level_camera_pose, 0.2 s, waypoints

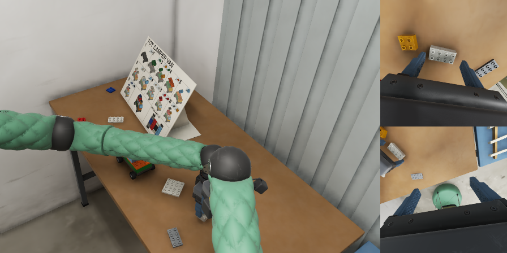R 107 738 498, 0 100 0, 46 0 -89, 110. L 105 941 718, 0 100 0, -63 0 -78, 77. Base. Camera 993, 3 65 76, 100 -5 0
R527684374500600500546500411110 L526735429500600500437500422077 B500500500

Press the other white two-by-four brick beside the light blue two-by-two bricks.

L526735430
